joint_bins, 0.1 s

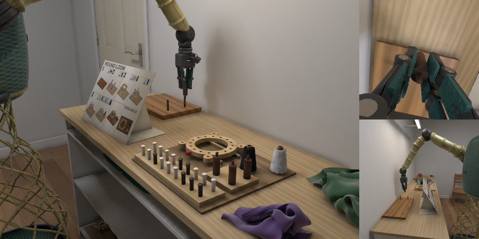R joints 123 -3 -2 89 5 -35 91, 822 -207 157, -1 0 -100, -100 7 1, 18. Torso joints 767. Base. Camera -97 -1460 521, 55 77 -33, 81 -58 -1

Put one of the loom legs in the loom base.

126 120 128 121 134 123 140 21 128 128 128 128
